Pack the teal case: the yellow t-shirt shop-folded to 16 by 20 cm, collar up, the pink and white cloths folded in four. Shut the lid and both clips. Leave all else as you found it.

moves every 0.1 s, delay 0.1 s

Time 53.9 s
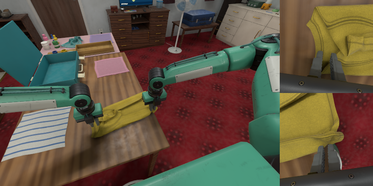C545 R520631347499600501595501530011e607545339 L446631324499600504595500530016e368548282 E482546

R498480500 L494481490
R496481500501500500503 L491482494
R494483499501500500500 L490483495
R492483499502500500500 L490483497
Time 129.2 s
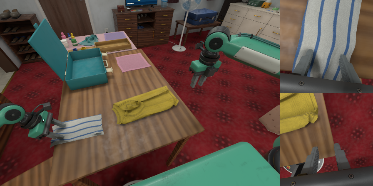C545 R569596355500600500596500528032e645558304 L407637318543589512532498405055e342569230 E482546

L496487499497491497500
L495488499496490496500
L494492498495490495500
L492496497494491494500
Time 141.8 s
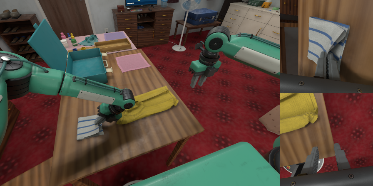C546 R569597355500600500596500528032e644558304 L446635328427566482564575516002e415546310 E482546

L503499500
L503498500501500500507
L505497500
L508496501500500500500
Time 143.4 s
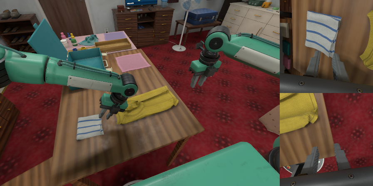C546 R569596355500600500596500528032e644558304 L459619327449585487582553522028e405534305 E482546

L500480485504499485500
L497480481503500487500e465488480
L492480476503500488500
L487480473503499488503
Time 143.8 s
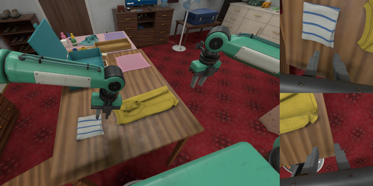C546 R569596355500600500596500528032e644558304 L459611320468594492591533525028e390529296 E482546

L482481470503499488500
L479482468503500489500
L478484467502500490500
L478485468502500491500
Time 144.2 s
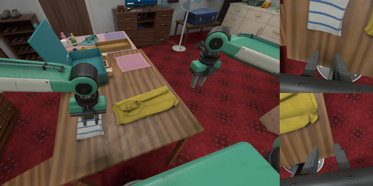C545 R569596355500600500596500528032e645558304 L450602306486599497595514527031e371528280 E482546

L478487470502500492500
L480489472502500492500
L482491475501500494500
L485493479501500495500e480503466
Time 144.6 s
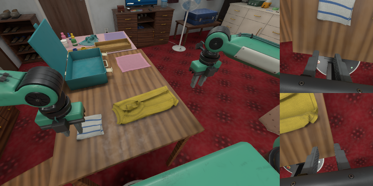C545 R569596355500600500596500528032e645558304 L442598295497600500596503527031e356530262 E482546

L491496488
hold
hold
hold
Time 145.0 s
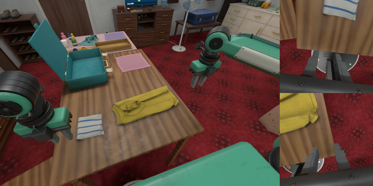C545 R569596355500600500596500528032e645558305 L439597291500600501596500527031e353530256 E482546

E498500
E483499
E455498
E421496
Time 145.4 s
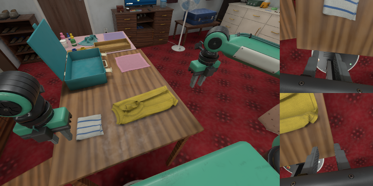C545 R565597357500600500595500531032e642558309 L437597289500600501595500530031e353530251 E480546

E391495
E371493
E366493
E375494
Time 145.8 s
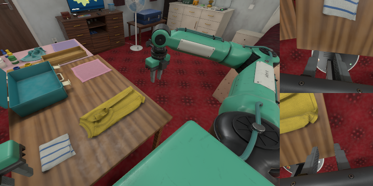C544 R491597372500600500566500575032e582559369 L415597248500600500567500575031e362531172 E450544

E399495
E434497
hold
hold
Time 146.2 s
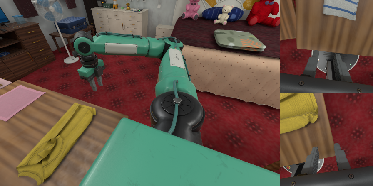C543 R444597360500600500537500593032e530559388 L414598218500600500538500593031e389531129 E430543

hold
hold
hold
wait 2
E510501
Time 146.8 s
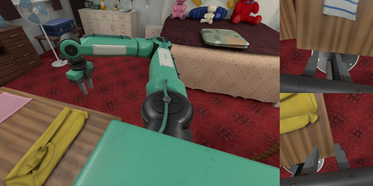C543 R440597358500600500535500594032e525559389 L414598215500600500535500594031e392531126 E428543

E532504
E564508
E597511
E625515
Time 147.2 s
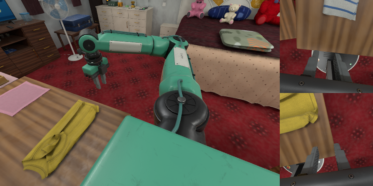C544 R470597369500600500554500584032e560559380 L413597235500600500555500584031e372531152 E441545

E643517
E651518
E647518
E632516
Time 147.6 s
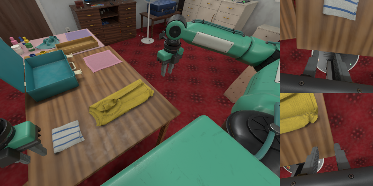C549 R567595357500600500596500529032e643557308 L438595291500600500596500529031e353529255 E481549

E608513
E575509
hold
hold
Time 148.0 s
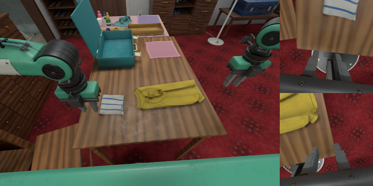C551 R603594332500600500600500499032e660556261 L459595308500600501600500498031e368528299 E499551

hold
hold
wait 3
B500498500
B500493500
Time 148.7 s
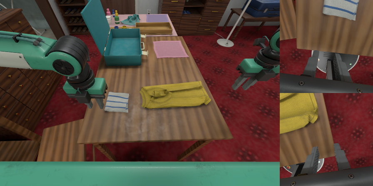C551 R605594330500600500600500497032e661556258 L461595309500600501600500496031e369528302 E500552

B499484501
B498474501
B498464502
B498457502
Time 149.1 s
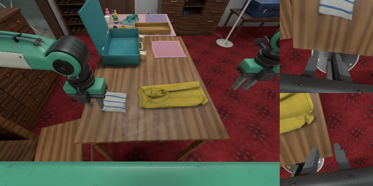C551 R605594329501600500600499497032e664556258 L461595309500600500600500496031e372528302 E500552

B497450502
B497444502
B497439503
B496435503
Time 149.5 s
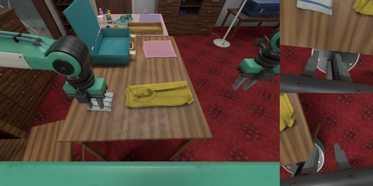C551 R605594330501600500600499497032e664556258 L461595309500600501600500496031e373528302 E500552

B496432503
B496431503
B496431503
B496432503
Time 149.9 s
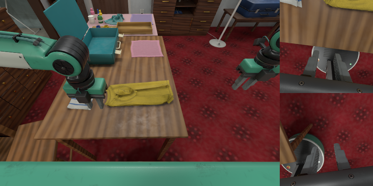C551 R604595330500600500600500497032e664556258 L461594309500600501600500496031e372528302 E500552

B497433503
B497438503
B497442502
B497448502
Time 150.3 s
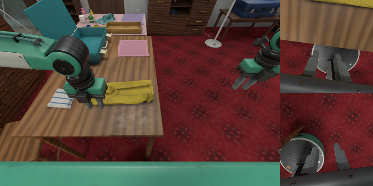C551 R604595330500600500600500497032e663556258 L461594309500600501600500496031e371528302 E500552

B497455502
B498463502
B498471501
L498500499 B499481501
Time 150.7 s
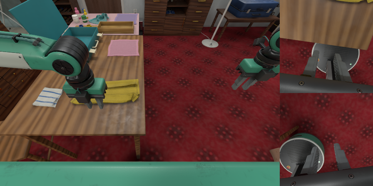C551 R604595330500600500600500497032e661556259 L460594309500600501600500496031e369528302 E500552

B499490501
B500496502
B500497506
B500493512
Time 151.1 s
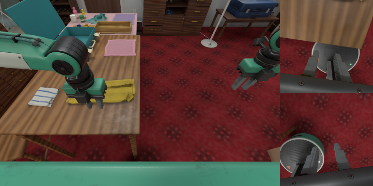C551 R604594330500600500600500497032e661556259 L461595309500600501600500496031e369529301 E500552

B500488520
B500484527
B500481533
B500478539
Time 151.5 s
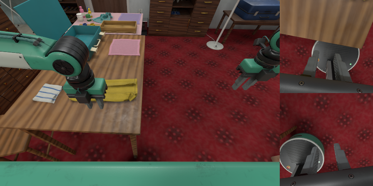C551 R605594330500600500600500497032e661556260 L461595309500600501600500496031e369528300 E500552

B500474546
B500471551
B500467557
B501465561
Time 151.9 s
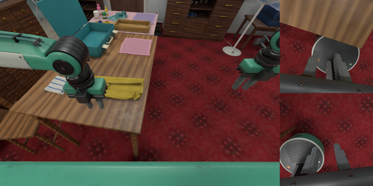C551 R605594330500600500600500497032e662556262 L461595309500600501600500496031e369528299 E500552

B501462565
B501460570
B502457575
B502456577
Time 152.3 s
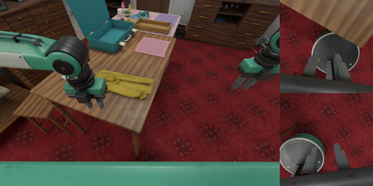C551 R605594330500600500600500497032e662556263 L461595309500600501600500496031e369528298 E500552

B502455579
B502453582
B502452583
B502451585
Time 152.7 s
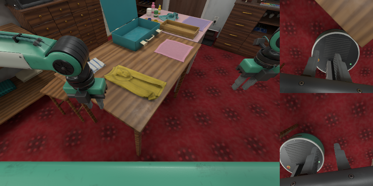C551 R605594330500600500600500497032e662556264 L461595309500600501600500496031e369528298 E500552

B502452585
B502452585
B502452584
B502452583
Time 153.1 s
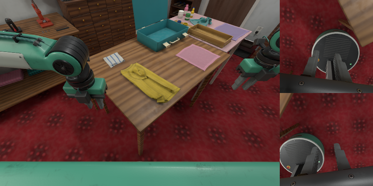C551 R605594330500600500600500497032e662556263 L461595309500600501600500496031e369528298 E500552

B502453582
B502454580
B502457575
B502458573
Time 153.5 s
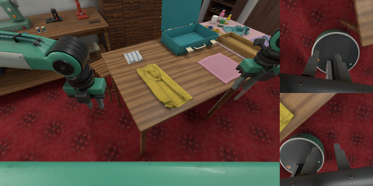C551 R605594330500600500600500497032e662556263 L461595309500600501600500496031e369528298 E500552

B501460569
B501463564
B501466559
B501469555
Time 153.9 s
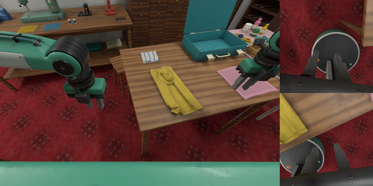C551 R604594330500600500600500497032e660556259 L461595309500600501600500496031e369528302 E500552

B500472550
B500475543
B500479537
B500483530
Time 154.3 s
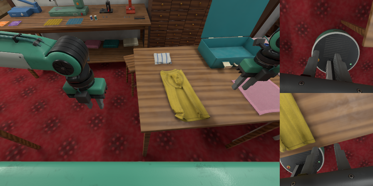C551 R604594330500600500600500497032e661556260 L461595309500600501600500496031e369528300 E500552

B500486524
B500490518
B500494511
B499497504
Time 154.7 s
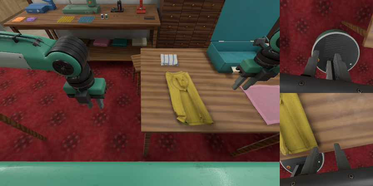C551 R604595330500600500600500497032e660556259 L461595309500600501600500496031e369528302 E500552

B498493500
B496482499
B494470500
B491459500
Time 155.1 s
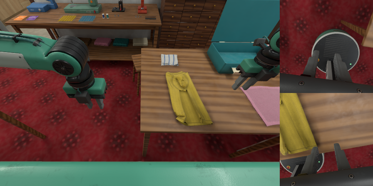C551 R605594329501600500600499497032e664556258 L461595309501600500600499496031e373528301 E500552

B489450499
B487443499
B487440500
B486436500
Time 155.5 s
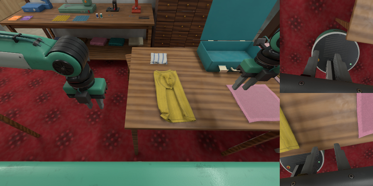C551 R605594329501600500600499497032e664556257 L461595309500600501600500496031e373528301 E500552

B486437499
B487440499
B488446499
B489452500
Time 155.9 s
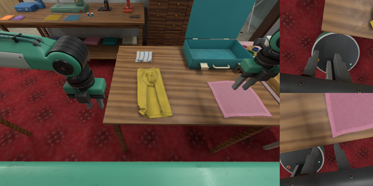C551 R604595330500600500600500497032e663556258 L461594309500600501600500496031e371528302 E500552

B491461500
B494472500
B497484499
hold
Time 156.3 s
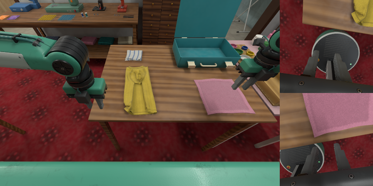C551 R604595330500600500600500497032e660556259 L460594309500600501600500496031e368529302 E500552

hold
hold
hold
hold
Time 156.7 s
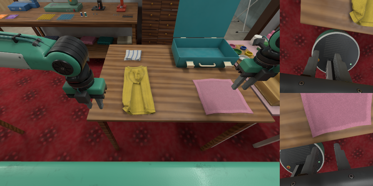C551 R605594330501600500600499497032e661556258 L461595309500600500600500496031e369528302 E500552

hold
hold
hold
R494500495501498500503 L507501504500500500508
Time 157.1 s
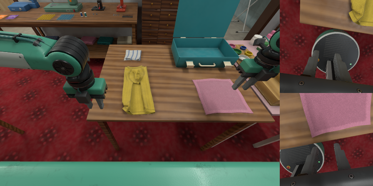C551 R605594330500600500600500497032e661556258 L461595309500600501600500496031e369528302 E500552

R488502492501495500504 L515504510500499500518
R484503489501493500500 L521506515
R480503487502492501500 L524508517500499500512
R476504484502490501500 L527511519500498500500
